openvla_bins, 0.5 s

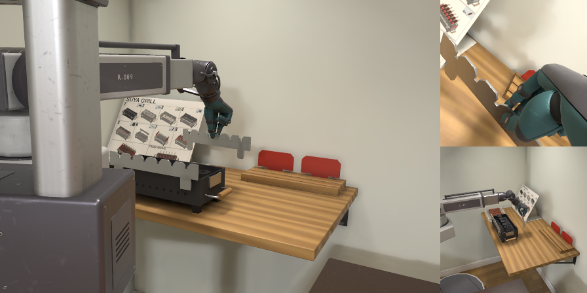R -19 -42 1368, -3 98 20, 46 -16 87, 0, tips 17 41 122, 23 59 122, 5 53 123, -8 28 64, -17 31 56. Base. Camera 427, 3 -98 -20

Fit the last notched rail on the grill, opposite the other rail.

53 125 111 128 128 128 0 127 128 128 128 128 128 128 128 128 128 128 128 128 128 128 128 128 128
